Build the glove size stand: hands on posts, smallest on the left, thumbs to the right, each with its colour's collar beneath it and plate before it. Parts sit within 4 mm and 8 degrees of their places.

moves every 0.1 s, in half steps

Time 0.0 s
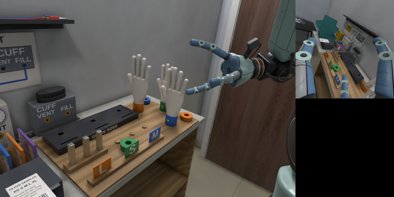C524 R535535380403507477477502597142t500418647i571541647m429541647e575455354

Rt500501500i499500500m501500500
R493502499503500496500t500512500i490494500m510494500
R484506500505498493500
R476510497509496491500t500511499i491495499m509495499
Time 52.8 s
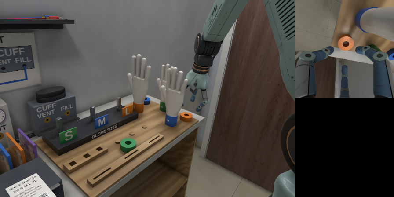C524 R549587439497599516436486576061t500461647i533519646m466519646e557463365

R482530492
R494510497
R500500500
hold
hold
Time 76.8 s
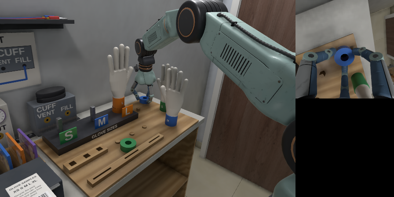C524 R502595473505598517600495502045t500468646i526514646m474515646e534502388

R505412488500482500500m512493496
R505398479500474500500
R507398467500472500500
R509402454499472498500
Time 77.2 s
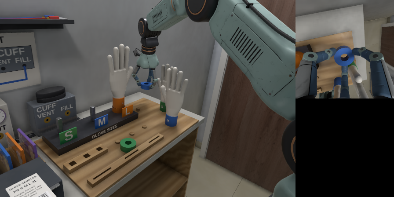C524 R503574468501598518598495519045t500468646i526514646m474515646e537487381

R510408442499470498500
R510418431498470501500
R508430418498472501500
R505444409499472498500
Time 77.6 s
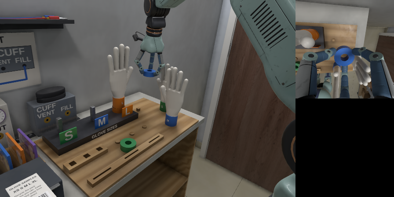C524 R505558456498598518592495538045t500468646i526514646m474515646e542469366

R496460400499472498500
R488476395497472499500
R478496396497472499500
R465512398497470499500
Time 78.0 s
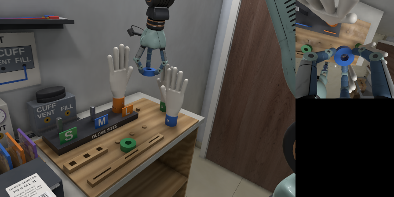C524 R503550431494598517580495559045t500468646i526514646m474515646e546457349

R450526409498470501500i488495496
R436536421498472501500
R424544439497472499500
R415548457498472501500
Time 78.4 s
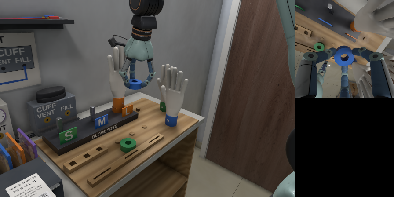C524 R489557413491599514565495576045t500468646i525514646m473515646e544455343

R407550475500472500500
R403548489500472500500
R402546503499470503500
R405544513499470503500
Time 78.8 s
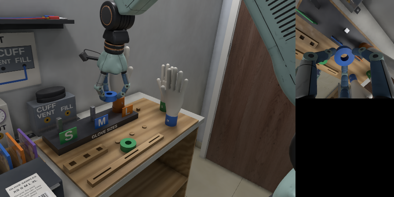C524 R468568410488599512547495588045t500468646i525514646m473515646e531464349

R423542517501476502500
R445536516501482502500
R472520511
hold
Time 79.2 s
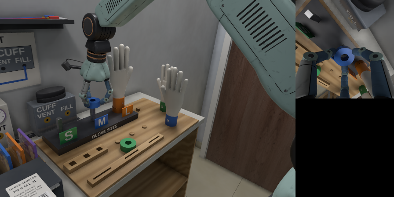C524 R456576413487599510534495594045t500468646i525514646m473515646e522473355

hold
hold
R499502503500498500500
R497506504
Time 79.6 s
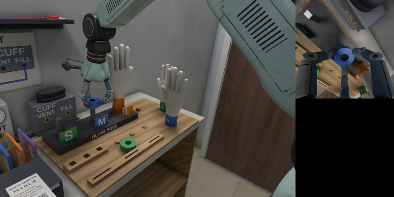C524 R455576413486599510534495594045t500468646i525514646m473515646e522473355

R499512503
R499516503
R500526500
R500536500
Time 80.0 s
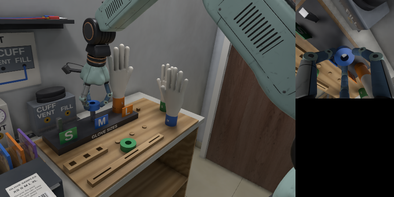C524 R455580414486599510534495594045t500468646i525514646m473515646e521475356

R500544500
R500546500t500507498i491497497m509495497
R500540500t500502499i497499499m503498499
R498528501t500499500i501500500m499501500
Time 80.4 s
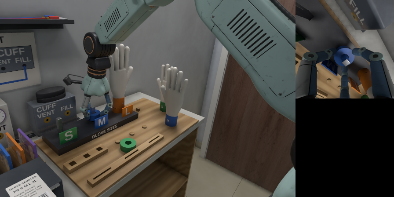C524 R455589414486599510534495594045t500468646i526515646m473515646e519479358

R500518500t500497500i503501500m497502500
R500510500t500496500i504502500m497502500
R500504500
Ri504502500m498501500
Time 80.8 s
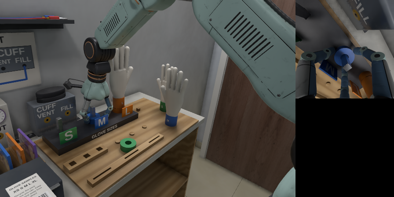C524 R455592414486599510534495594053t500464646i529516646m470517646e518480359

Rm498501500
Ri502501500
R500496500t500498500i503502500m497502500
R502474499
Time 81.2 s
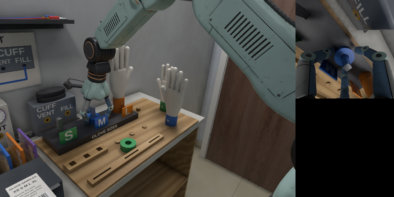C524 R455591414486599510534495594057t500463646i532518646m468518646e518480359

R507448496
R523434480502492499500
R544438464504484500500
R562468450506480499500
